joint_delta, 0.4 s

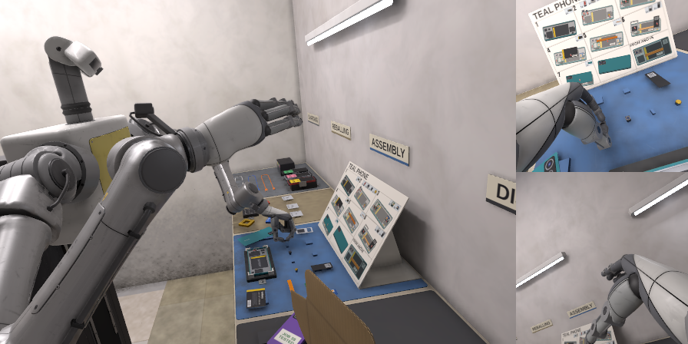R joints 14 59 19 129 -103 40 -113, 508 -222 552, 36 90 -24, 88 -24 41, 104, tips 9 -10 133, 25 112 135, 7 113 135, -11 113 131. L joints 40 68 -89 115 -2 -47 121, 543 277 33, 7 -25 -97, -98 -21 -1, 0, tips 18 -38 122, 19 -61 124, 7 -47 72, -11 -44 64. Torso joints 833. Base. Camera 512 -777 628, -4 96 -28, 99 0 -13

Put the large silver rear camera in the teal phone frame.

L439516485604361379524499t501496499i500504498m500500500r500500500 B500500500
